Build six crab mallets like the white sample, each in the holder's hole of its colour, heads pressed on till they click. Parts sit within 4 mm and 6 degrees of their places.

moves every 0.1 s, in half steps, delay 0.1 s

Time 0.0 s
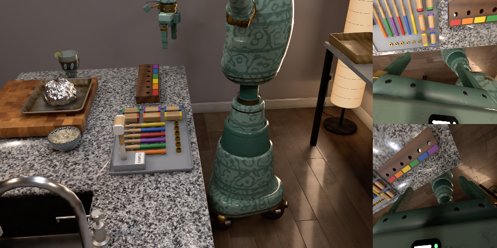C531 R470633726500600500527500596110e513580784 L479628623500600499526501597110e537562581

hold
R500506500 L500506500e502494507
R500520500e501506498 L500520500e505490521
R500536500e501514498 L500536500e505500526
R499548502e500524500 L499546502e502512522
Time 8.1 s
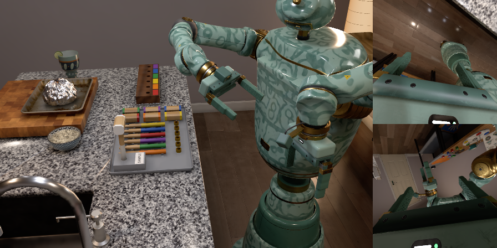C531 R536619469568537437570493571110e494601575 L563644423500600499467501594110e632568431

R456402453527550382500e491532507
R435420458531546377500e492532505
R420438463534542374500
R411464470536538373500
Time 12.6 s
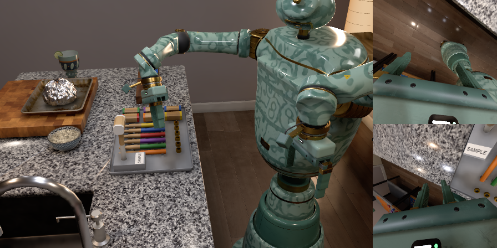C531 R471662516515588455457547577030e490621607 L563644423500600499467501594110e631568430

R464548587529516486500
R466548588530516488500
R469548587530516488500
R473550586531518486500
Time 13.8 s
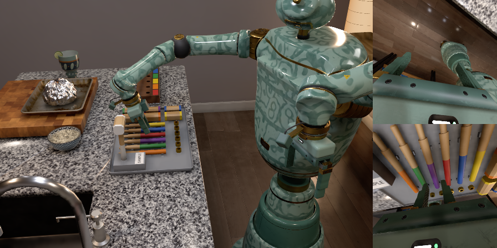C531 R456695563534594502495500600030e490627609 L563644423500600499467501594110e631568430

hold
R499520497
R496538494500498500500
R496546494
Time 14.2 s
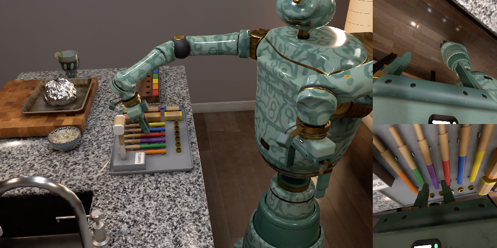C531 R456696563534594502495500600030e490628608 L563643423500600499467501594110e631567430

R499544497
R502536501
R499524502
R500512500
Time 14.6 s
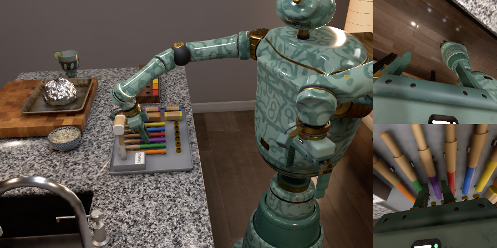C531 R456706563535594502494500600030e490633605 L563644423500600499467501594110e631568430

hold
hold
R502498501498500499470
hold
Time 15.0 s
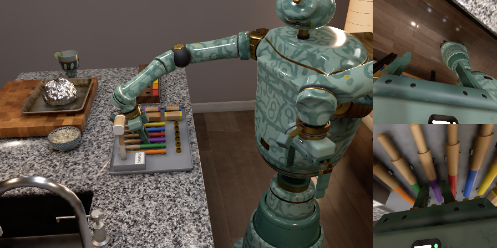C531 R456707562534594502494500600030e490634605 L563644423500600499467501594110e631568430

R499500502500500500500
R500500500
R500494500
R499468502501502503500
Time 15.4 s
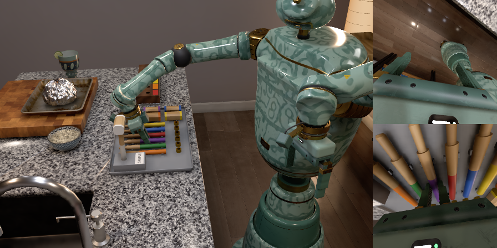C531 R456707563535594502494500600017e490634605 L563644423500600499467501594110e631567430

R493438508503504508500e498454523
R476426529506508517500
R456428552509512527500
R444440573509512531500
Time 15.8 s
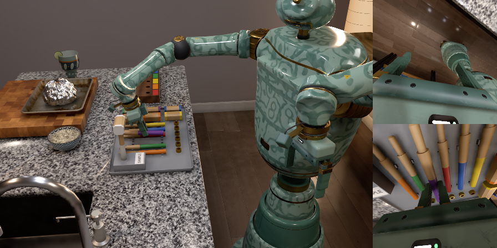C531 R453697565528596503498497600017e490627610 L563644423500600499467501594110e631567430

R441454585511514532500
R442466593512514530500
R445472597511514532500
R450476601511514532500
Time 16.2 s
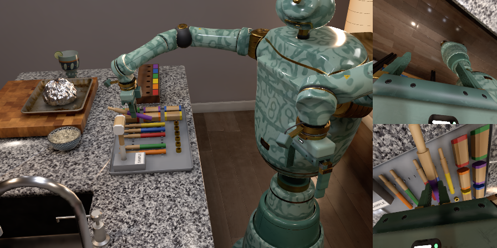C531 R441686583506599509510490599017e493620622 L563644423500600499467501594110e631568430

R455480605511514532500
R459482606513514533500
R463484606513514533500
R471486609511512532500e536498557
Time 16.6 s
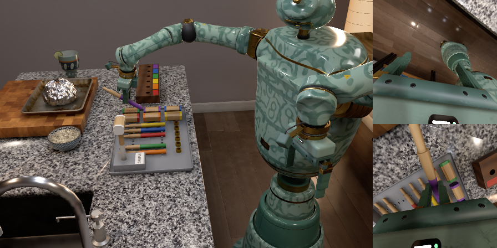C531 R431682606484597518523486596017e499619635 L563644423500600499467501594110e631568430

R476488611511512532500
R480488612511514532500
R485490612511514532500
R489490612511514532500
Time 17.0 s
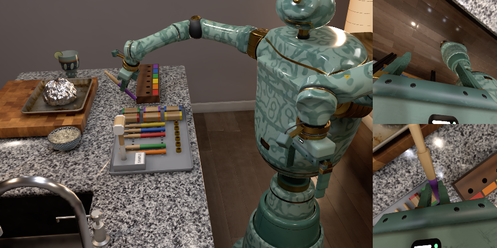C531 R426679626466590528534485593017e508619647 L563644423500600499467501594110e631567430

R495490612511514532500
R502490612511514532500
R505492614511514532500
R510492611510514534500
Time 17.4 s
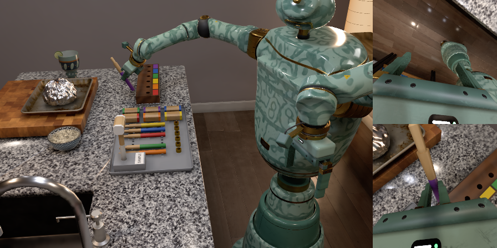C531 R424677654448575541549487586017e519622657 L563644423500600499467501594110e631567430

R517492612513514533500
R522492609513514533500
R526492609511512532500
R532494607511510528500
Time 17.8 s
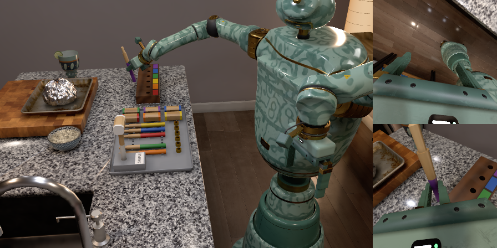C531 R427676675438559551559493580017e530624664 L563644423500600499467501594110e631567430

R536494606508510523500
R542496602504506512500
R545498599
R550500597e545504515 Le500500500
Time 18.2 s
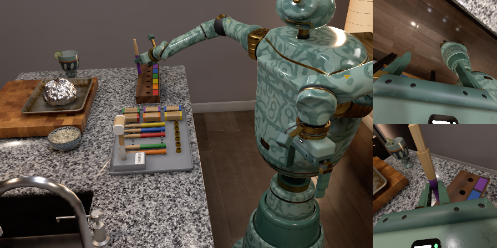C531 R435675701432543560566500575017e539624669 L563644423500600499467501594110e631567430

R554500594
R549500579
R543500562
R524500533
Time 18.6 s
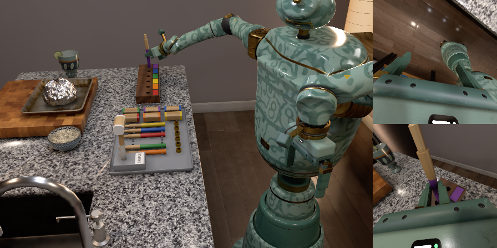C531 R446675721432543560566500575017e548624672 L563643423500600499467501594110e631568430

R507500509
hold
hold
hold
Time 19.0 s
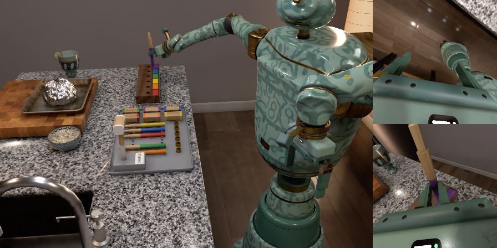C531 R449676725432543560566500575017e550624672 L563644423500600499467501594110e631568430

hold
R491502512503500503500
R482506525506500507500
R475508531507500509500
R476508529507500509500
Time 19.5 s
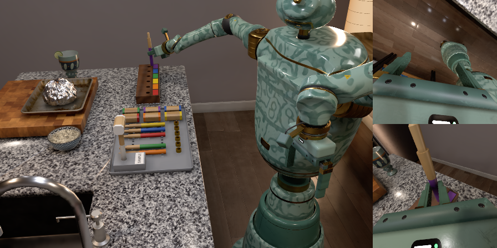C531 R447676728431540561566500575017e547625671 L563644423500600499467501594110e631567430

R484506519
R493508508
R499516502502500501500
R502520501
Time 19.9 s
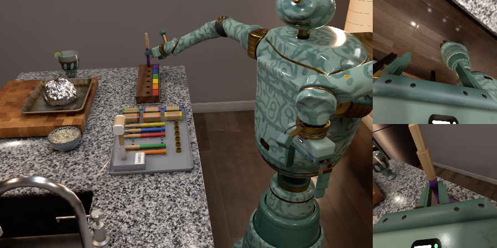C531 R444678732430535562566500575017e539626669 L563643423500600499467501594110e631567430

R503514499
hold
hold
R500498500
